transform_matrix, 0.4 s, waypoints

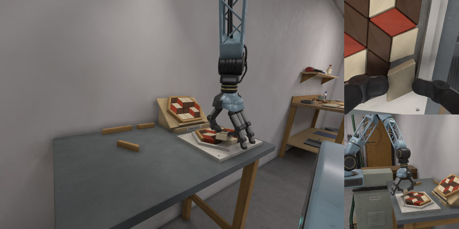R 458 -258 72, -1 -10 -99, -100 7 0, 30, tips 0 -29 158, 30 100 175, 0 24 161, -30 97 176. Base. Camera 183 343 295, 68 -69 -24, -70 -71 7
matrix: -0.066 -0.998 -0.009 0.458 -0.992 0.066 -0.105 -0.258 0.105 0.002 -0.994 0.072; gripper: 0.030; thumb: 0.000 -0.029 0.158; index: 0.030 0.100 0.175; middle: 0.000 0.024 0.161; ring: -0.030 0.097 0.176
base: 0.000 0.000 0.000

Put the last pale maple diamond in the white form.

matrix: -0.139 -0.990 -0.012 0.457 -0.985 0.139 -0.105 -0.260 0.106 -0.002 -0.994 0.072; gripper: 0.015; thumb: 0.000 -0.025 0.156; index: 0.030 0.100 0.174; middle: 0.000 0.017 0.157
